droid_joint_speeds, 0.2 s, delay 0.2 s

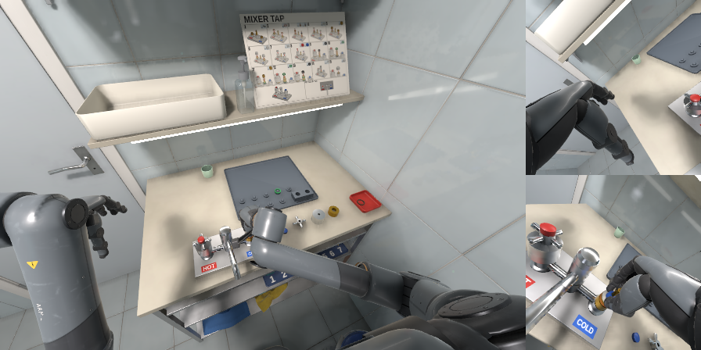R joints 12 35 -50 122 1 -74 55, 482 -68 96, 4 3 -100, 99 15 5, 9, tips 17 33 123, 25 58 124, 6 58 124, -14 43 56. L joints 11 8 2 138 7 -112 7, 466 267 273, 0 0 -100, -100 0 0, 96, tips 17 13 122, 29 -106 123, 6 -107 125, -18 -107 121. Torso joints 760. Base. Camera 128 -22 681, 71 -19 -68, -26 -96 0

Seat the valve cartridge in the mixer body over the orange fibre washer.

[0.00, 0.00, 0.00, 0.00, 0.00, 0.00, 0.00, 0.85, -0.001, -0.011, 0.000, 0.000, 0.010, -0.001, 0.000, 0.011, -0.001, 0.000, 0.000, 0.000, 0.00, 0.00, 0.00, 0.00, 0.00, 0.00, 0.00, 0.00, 0.000, 0.000, 0.000, 0.000, 0.000, 0.000, 0.000, 0.000, 0.000, 0.000, 0.000, 0.000, 0.000, 0.000, 0.000, 0.00]
